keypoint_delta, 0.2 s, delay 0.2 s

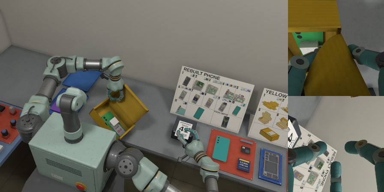R 260 1169 917, -42 7 90, 3 -99 10, 32, tips 0 -24 146, 20 12 147, -21 12 146. L -91 1171 1147, 1 100 0, 9 0 100, 16, tips 0 26 147, 8 -6 146, -10 -6 146. Base. Camera 2151, 4 71 71, 100 -6 0

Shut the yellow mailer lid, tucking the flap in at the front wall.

R499500501499504499500495500t500501500i500500500m500500500 L471514512523499485524497494t500498499i500502500m499500500 B500500500
